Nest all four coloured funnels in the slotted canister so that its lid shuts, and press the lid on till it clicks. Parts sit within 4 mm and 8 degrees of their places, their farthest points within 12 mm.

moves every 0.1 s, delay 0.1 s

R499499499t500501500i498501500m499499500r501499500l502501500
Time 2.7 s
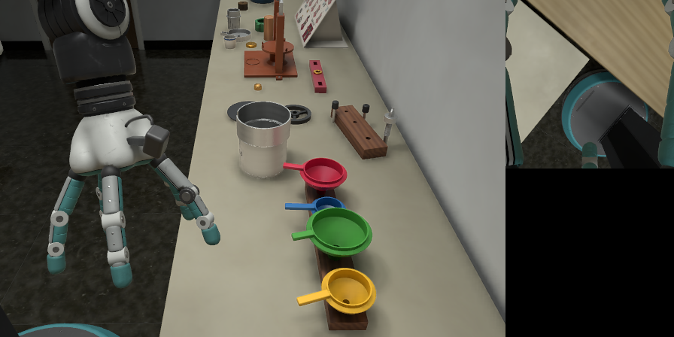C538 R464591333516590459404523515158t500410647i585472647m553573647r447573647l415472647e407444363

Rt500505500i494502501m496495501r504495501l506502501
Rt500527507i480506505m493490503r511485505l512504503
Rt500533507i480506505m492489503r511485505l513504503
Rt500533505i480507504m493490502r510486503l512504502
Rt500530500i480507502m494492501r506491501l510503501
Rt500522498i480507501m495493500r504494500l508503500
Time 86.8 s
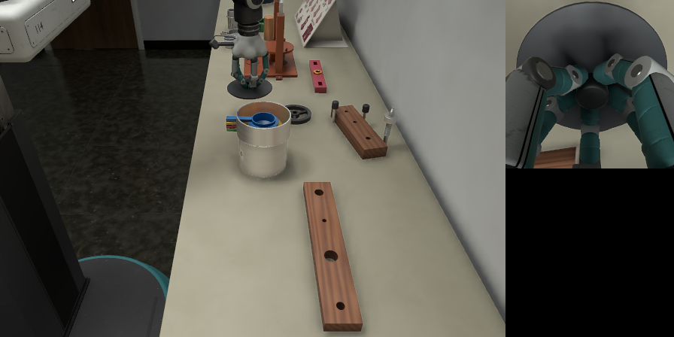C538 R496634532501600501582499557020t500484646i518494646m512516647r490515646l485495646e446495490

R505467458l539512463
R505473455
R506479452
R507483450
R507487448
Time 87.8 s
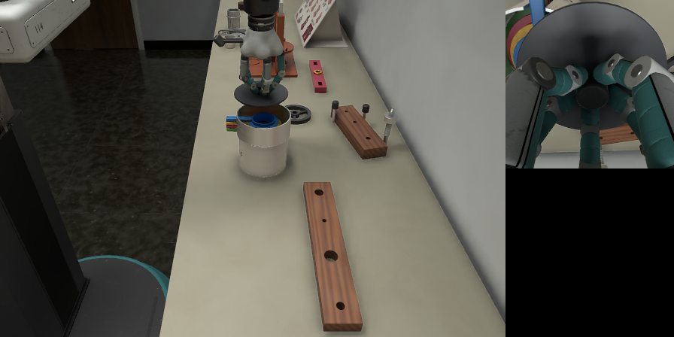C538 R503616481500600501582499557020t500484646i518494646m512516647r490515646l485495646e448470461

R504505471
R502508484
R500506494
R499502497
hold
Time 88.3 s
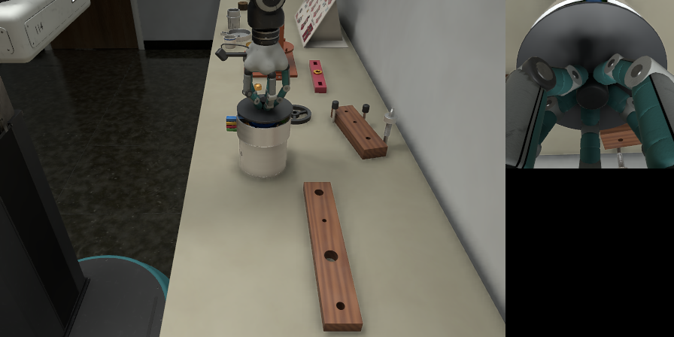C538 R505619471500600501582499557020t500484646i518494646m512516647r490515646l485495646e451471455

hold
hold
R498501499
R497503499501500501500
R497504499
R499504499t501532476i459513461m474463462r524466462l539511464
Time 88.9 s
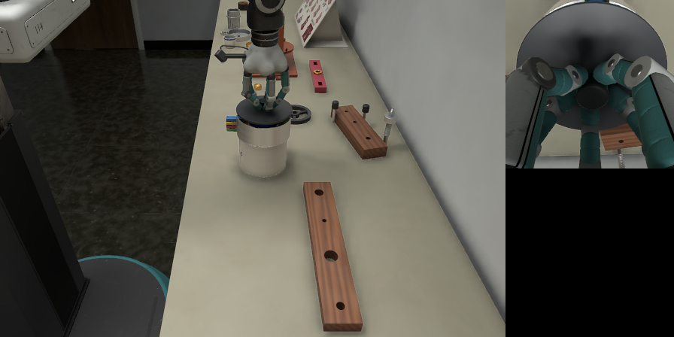C538 R505620470500600501582500557020t500484646i518494646m512516647r490515646l485495646e452472455

R499504500
R499504500
R499504499
R499504499
R499505499
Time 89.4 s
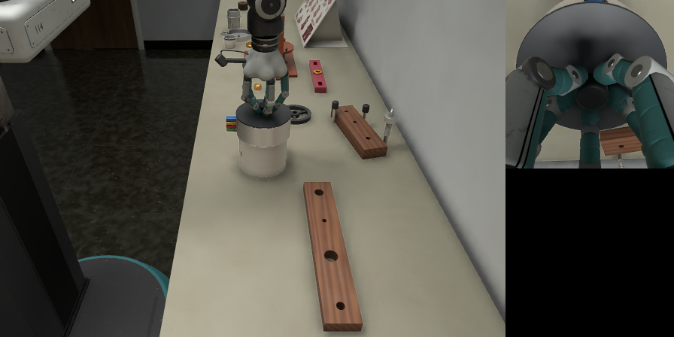C538 R504623471499600501582500557020t500484646i518494646m512516647r490515646l485495646e453473455

R499508499
R499510499
R499512499t500533475i459513463m474464462r524466464l540513463
R499514499
R499517499
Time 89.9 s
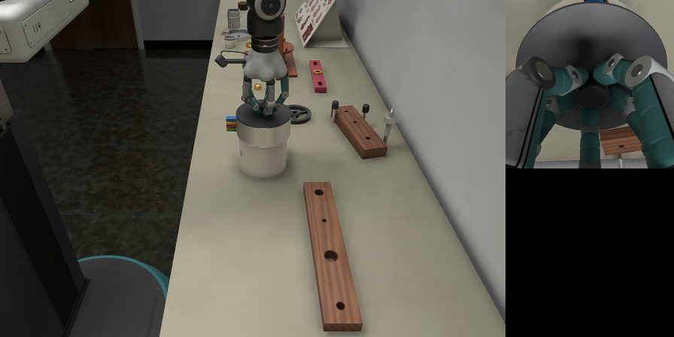C538 R505623471500600502582499557020t500484646i518494646m512516646r490515646l485495646e454474455

R501500499
R500500499
hold
hold
hold
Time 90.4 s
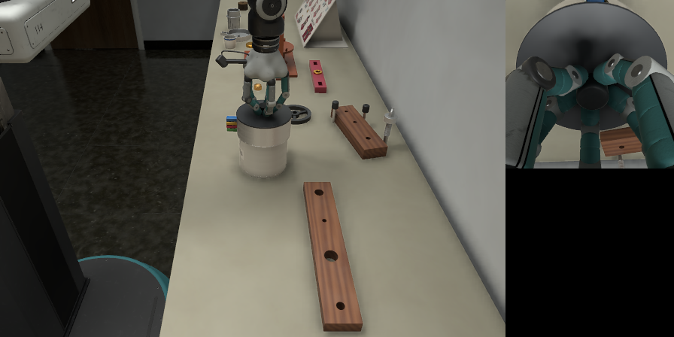C538 R505623470499600501582500557020t500484646i518494646m512516646r490515646l485495646e453474455

hold
R498500499t500529480i464512470m476468469r522469470l536511469
Rt500513493i483506490m489484490r510485490l517505490
R498499499t500499500i499500500m500499500r500499500l501500500
Ri500499500m501500500r500500499l499500500
Rt500499500i500500499r500500499
R498498499i500500499m500500499r500500499l500500499
R498490499500500499500t500498499i501500499m501501499r500501499l499499499
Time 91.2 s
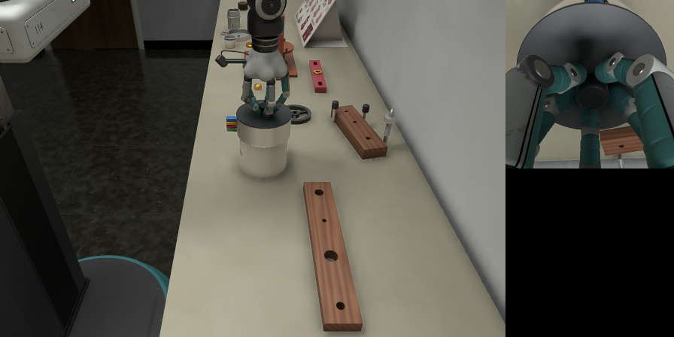C538 R505623470500600501582500557025t500482647i520494647m513518647r488517646l482495647e453474455

R497481499501500497500t500493499i505498499m503504499r497504499l494498499
R492469497502500493500t500490500i508497500m505507499r494507500l489496500
R487462495503500489500t500488501i511496501m506508500r493509501l488496501
R481462494503500487500t500489501i512496501m506509501r493509501l488496501
R477468493503500488500t500490500i510497500m506508500r494508500l490497500
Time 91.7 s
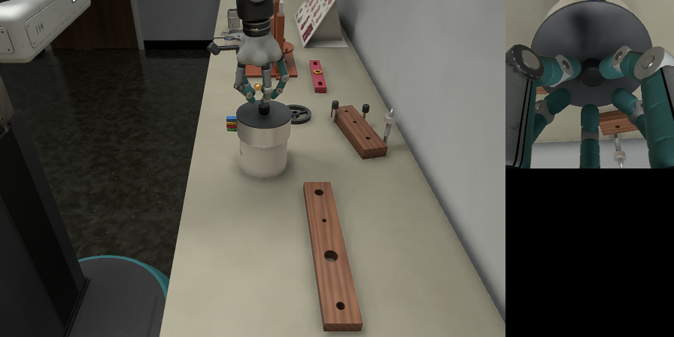C538 R502612470509599504582490557042t500472647i527491646m518524646r483524646l473492646e445462452

R479478494503500492500i506498500m503505500r496505500
R484487495502500495500m501502500
R491494497
hold
hold
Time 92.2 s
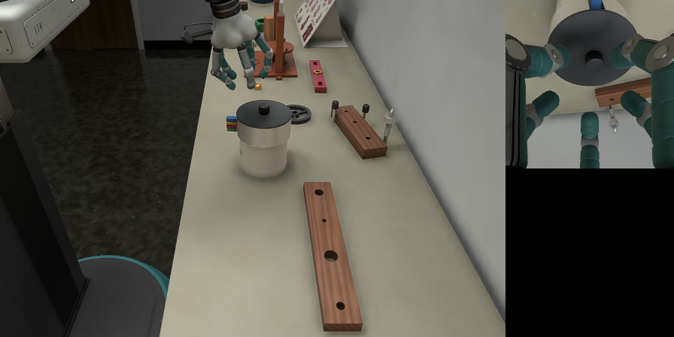C538 R494601468523597508580477556060t500462647i536489646m522531647r478531646l464489646e432451449

hold
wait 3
R499500498
hold
hold
hold
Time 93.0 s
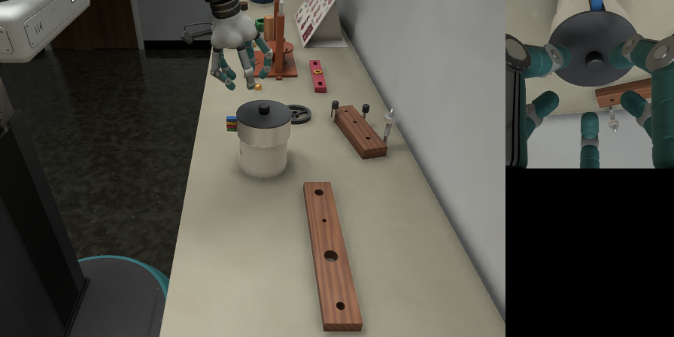C538 R494602467523597508580477556060t500462647i536488647m522531647r478531646l464489646e433451449

hold
hold
hold
hold
hold
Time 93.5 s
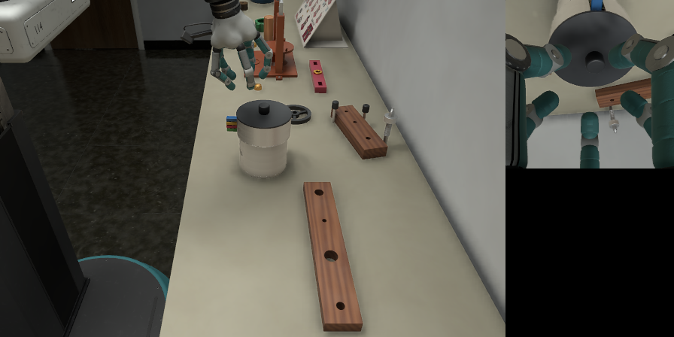C538 R494602467523597508580477556060t500462647i536488647m522531647r478531646l464489646e433451449

hold
hold
hold
hold
hold
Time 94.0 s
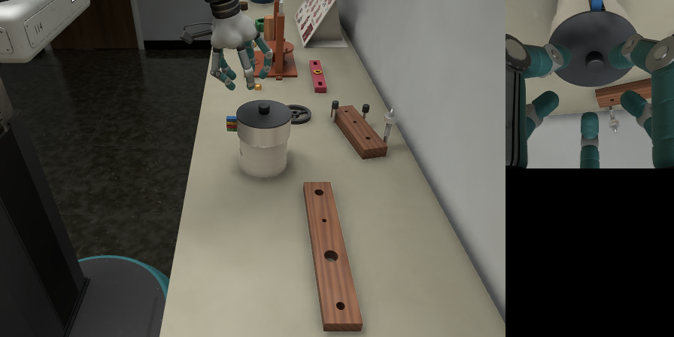C538 R494602467523597508580477556060t500462647i536488647m522531647r478531646l464489646e433451449

done
